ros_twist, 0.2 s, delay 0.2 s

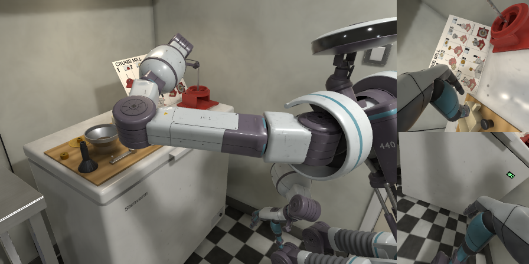R 250 131 521, 0 0 -100, 100 9 0, 119, tips 21 -14 152, 30 130 154, 6 130 155. L 824 318 1019, 10 44 -89, -98 21 0, 19, tips 21 -31 153, 23 -85 155, 9 -54 93. Base. Camera -237 824 1428, 72 -51 -47, -57 -82 1

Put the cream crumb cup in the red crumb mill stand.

right_twist: {linear: {x: 0.000, y: 0.000, z: 0.000}, angular: {x: 0.00, y: 0.00, z: 0.00}}
right_gripper: {position: 0.119}
right_thumb: {thumb_x: 0.000, thumb_y: 0.000, thumb_z: 0.000}
right_index: {index_x: 0.000, index_y: 0.000, index_z: 0.000}
right_middle: {middle_x: 0.000, middle_y: 0.000, middle_z: 0.000}
left_twist: {linear: {x: 0.049, y: 0.087, z: -0.133}, angular: {x: 0.03, y: -0.02, z: 0.24}}
left_gripper: {position: 0.018}
left_thumb: {thumb_x: 0.000, thumb_y: 0.000, thumb_z: 0.000}
left_index: {index_x: 0.000, index_y: 0.000, index_z: 0.000}
left_middle: {middle_x: 0.000, middle_y: 0.000, middle_z: 0.000}
cmd_vel: {linear: {x: 0.000, y: 0.000}, angular: {z: 0.00}}
